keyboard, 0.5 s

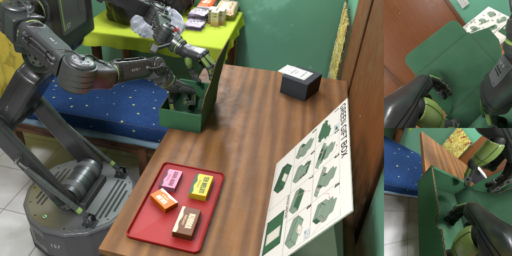R -17 797 1263, 10 99 -11, 82 -2 58, 55, tips 15 12 124, 24 83 125, 7 82 125, -10 40 66, -21 39 59. L 59 704 1334, 43 87 -26, -74 50 45, 46, tips 15 -16 124, 24 -77 125, 7 -77 125, -10 -40 66, -21 -39 60. Base. Camera 1615, 1 57 82, 100 -2 0

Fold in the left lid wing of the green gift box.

R> z3 L> a73 r11 w44 i7 e12 j10 middle -1 0 0
